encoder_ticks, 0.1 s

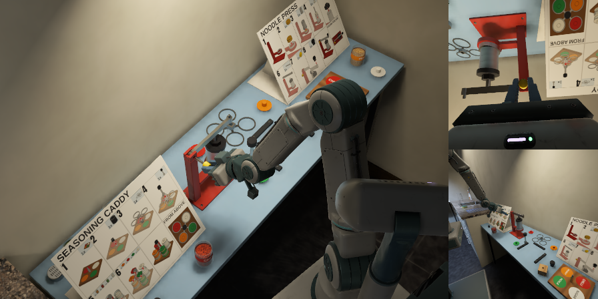R joints 31 28 33 136 -1 -30 -19, 573 22 233, 77 15 -62, -19 98 0, 18. Torso joints 567. Base. Camera -259 611 1586, 49 -38 -78, -64 -77 -3
2403,2365,2423,3600,2042,1705,1836,18,567,0,0,2048

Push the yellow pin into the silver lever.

2400,2368,2421,3599,2043,1703,1834,10,567,0,0,2048
